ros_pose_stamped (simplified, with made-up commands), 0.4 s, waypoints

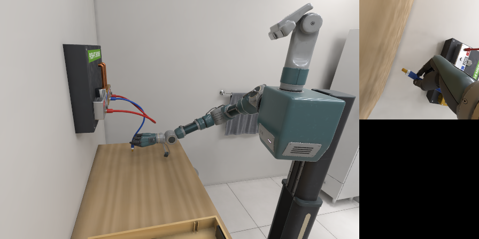R 686 -342 113, 92 -35 -21, 39 90 20, 0, tips 15 35 125, 16 55 127, 6 43 74, -10 40 66, -22 39 60. Base. Camera 418 647 635, 1 -94 -34, -100 -3 6
pose: {position: {x: 0.6862, y: -0.3425, z: 0.1129}, orientation: {x: 0.219, y: 0.745, z: -0.048, w: 0.628}}
gripper: {position: 0.0000}
thumb: {thumb_x: 0.0153, thumb_y: 0.0349, thumb_z: 0.1253}
index: {index_x: 0.0161, index_y: 0.0551, index_z: 0.1265}
middle: {middle_x: 0.0064, middle_y: 0.0433, middle_z: 0.0745}
ring: {ring_x: -0.0102, ring_y: 0.0404, ring_z: 0.0657}
little: {little_x: -0.0217, little_y: 0.0393, little_z: 0.0599}
base: {forward: 0.0000, left: 0.0000, turn_left: 0.000}

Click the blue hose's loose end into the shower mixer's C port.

pose: {position: {x: 0.6847, y: -0.3428, z: 0.1138}, orientation: {x: 0.219, y: 0.745, z: -0.048, w: 0.628}}
thumb: {thumb_x: 0.0183, thumb_y: 0.0669, thumb_z: 0.1113}
index: {index_x: 0.0221, index_y: 0.0231, index_z: 0.1105}
middle: {middle_x: 0.0064, middle_y: 0.0434, middle_z: 0.0697}
ring: {ring_x: -0.0102, ring_y: 0.0404, ring_z: 0.0615}
little: {little_x: -0.0205, little_y: 0.0393, little_z: 0.0565}
base: {forward: 0.0000, left: -0.0001, turn_left: -0.001}
